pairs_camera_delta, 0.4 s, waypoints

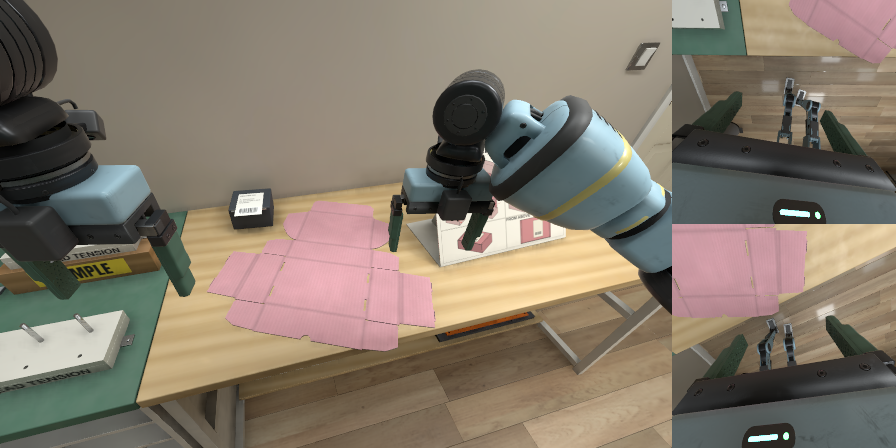R 152 29 453, 0 78 62, 100 -2 2, 110. L -215 60 287, 0 78 62, 100 -2 2, 110. Base. Head -2 38. Camera 553, 0 -78 -62

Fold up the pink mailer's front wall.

R: position x=+0 y=-1 z=+0 rotation rx=-0.1 ry=+0.0 rz=+0.0 | L: position x=+0 y=-1 z=+1 rotation rx=-0.1 ry=+0.0 rz=+0.0 | base forward=+96 left=-50 turn_left=+1.3
